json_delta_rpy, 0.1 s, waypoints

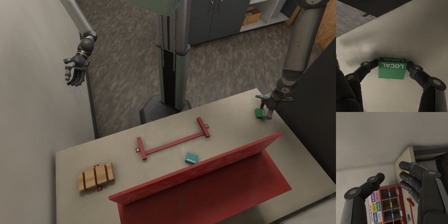R 500 -251 176, 93 33 -18, -16 -7 -98, 30, tips 0 -24 144, 23 23 146, 0 23 147, -23 23 147. L 60 682 19, 0 -1 -100, 91 42 0, 53, tips 0 37 145, 23 -102 129, 0 -34 147, -23 -102 129. Base. Camera 764 523 858, -44 -30 -85, -52 85 -2

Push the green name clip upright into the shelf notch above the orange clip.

{"right": {"position": {"x": 0.2, "y": 0.2, "z": 0.0}, "rotation": {"roll": 0.1, "pitch": -0.3, "yaw": 0.0}, "grip": 0.24, "thumb": {"thumb_x": 0.0, "thumb_y": -0.4, "thumb_z": 0.2}, "index": {"index_x": 0.0, "index_y": 0.4, "index_z": 0.1}, "middle": {"middle_x": 0.0, "middle_y": 0.7, "middle_z": 0.2}, "ring": {"ring_x": 0.0, "ring_y": -0.3, "ring_z": -0.1}}, "left": {"position": {"x": 2.9, "y": -0.9, "z": 24.0}, "rotation": {"roll": 0.0, "pitch": -0.1, "yaw": 0.3}, "grip": 0.30, "thumb": {"thumb_x": 0.0, "thumb_y": -10.4, "thumb_z": -1.1}, "index": {"index_x": 0.0, "index_y": 8.8, "index_z": 7.7}, "middle": {"middle_x": 0.0, "middle_y": 14.1, "middle_z": -2.6}, "ring": {"ring_x": 0.0, "ring_y": 9.0, "ring_z": 7.4}}}
